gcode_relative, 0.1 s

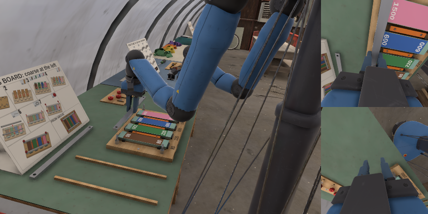R 480 -215 94, 2 0 -100, -100 3 -2, 36. L 488 143 94, 2 0 -100, -86 -50 -2, 19. Base. Camera -268 808 530, 61 -69 -38, -72 -69 9

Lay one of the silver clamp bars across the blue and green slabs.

T2 G91 G1 X-0.6 Y0.2 Z-3.5 A0.1 B0.1 C0.1 S0.0
